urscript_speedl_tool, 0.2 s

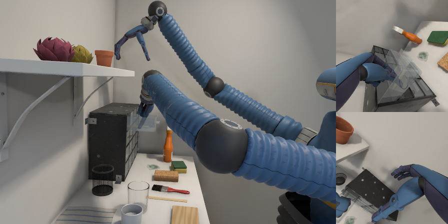R -163 -78 1128, 0 100 0, -100 0 2, 116, tips 15 -27 139, 23 111 142, 6 111 142, -11 111 137. L -108 213 1056, -33 94 10, -5 9 -100, 4, tips 17 -22 145, 15 -44 142, 7 -38 69, -9 -36 58. Camera 1315, 1 14 99, 100 -6 0

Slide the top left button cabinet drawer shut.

speedl(in_tool([0.000, 0.000, 0.000, 0.00, 0.00, 0.00]), a=5) # right
rq_move(0) # right
set_thumb([0.000, 0.000, 0.000]) # right
set_index([0.000, 0.000, 0.000]) # right
set_middle([0.000, 0.000, 0.000]) # right
set_ring([0.000, 0.000, 0.000]) # right
speedl(in_tool([0.000, 0.001, 0.021, 0.00, 0.00, 0.00]), a=5) # left
rq_move(255) # left
set_thumb([0.000, 0.000, 0.000]) # left
set_index([0.000, 0.000, 0.000]) # left
set_middle([0.000, 0.000, 0.000]) # left
set_ring([0.000, 0.000, 0.000]) # left
